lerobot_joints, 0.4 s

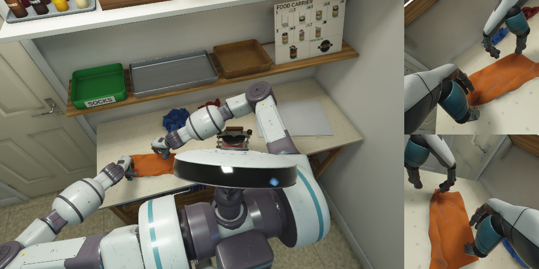R joints 101 16 -116 103 39 -47 73, 609 172 874, 0 -1 -100, 77 64 0, 49, tips 21 23 154, 30 93 155, 6 93 154. L joints 46 79 -60 124 33 -47 56, 542 363 876, 1 0 -100, -99 12 -1, 50, tips 21 -23 153, 30 -93 154, 6 -93 154. Torso joints 530. Base. Camera -127 113 2036, 56 -14 -81, -27 -96 -2
{"right_j1.pos": 101.0, "right_j2.pos": 16.1, "right_j3.pos": -115.8, "right_j4.pos": 103.2, "right_j5.pos": 39.3, "right_j6.pos": -47.3, "right_j7.pos": 73.4, "right_grip.pos": 41, "right_thumb_x.pos": 21.5, "right_thumb_y.pos": 23.4, "right_thumb_z.pos": 153.6, "right_index_x.pos": 29.8, "right_index_y.pos": 93.0, "right_index_z.pos": 154.8, "right_middle_x.pos": 5.7, "right_middle_y.pos": 92.9, "right_middle_z.pos": 154.4, "left_j1.pos": 46.1, "left_j2.pos": 78.5, "left_j3.pos": -59.9, "left_j4.pos": 123.7, "left_j5.pos": 33.0, "left_j6.pos": -46.9, "left_j7.pos": 56.1, "left_grip.pos": 42, "left_thumb_x.pos": 21.2, "left_thumb_y.pos": -23.0, "left_thumb_z.pos": 153.2, "left_index_x.pos": 29.9, "left_index_y.pos": -93.0, "left_index_z.pos": 154.5, "left_middle_x.pos": 5.7, "left_middle_y.pos": -93.3, "left_middle_z.pos": 154.3, "t1.pos": 529.6, "forward.pos": 0.0, "left.pos": 0.0, "turn_left.pos": 0.0}

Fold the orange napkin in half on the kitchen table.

{"right_j1.pos": 105.5, "right_j2.pos": 13.0, "right_j3.pos": -120.9, "right_j4.pos": 96.0, "right_j5.pos": 51.8, "right_j6.pos": -31.2, "right_j7.pos": 55.2, "right_grip.pos": 42, "right_thumb_x.pos": 21.6, "right_thumb_y.pos": 23.1, "right_thumb_z.pos": 153.6, "right_index_x.pos": 29.8, "right_index_y.pos": 93.0, "right_index_z.pos": 154.8, "right_middle_x.pos": 5.7, "right_middle_y.pos": 92.9, "right_middle_z.pos": 154.8, "left_j1.pos": 47.0, "left_j2.pos": 73.9, "left_j3.pos": -60.8, "left_j4.pos": 127.4, "left_j5.pos": 25.1, "left_j6.pos": -63.7, "left_j7.pos": 75.4, "left_grip.pos": 42, "left_thumb_x.pos": 21.3, "left_thumb_y.pos": -22.7, "left_thumb_z.pos": 153.3, "left_index_x.pos": 29.9, "left_index_y.pos": -93.1, "left_index_z.pos": 154.4, "left_middle_x.pos": 5.7, "left_middle_y.pos": -93.4, "left_middle_z.pos": 154.2, "t1.pos": 530.0, "forward.pos": 0.0, "left.pos": -0.2, "turn_left.pos": 0.0}
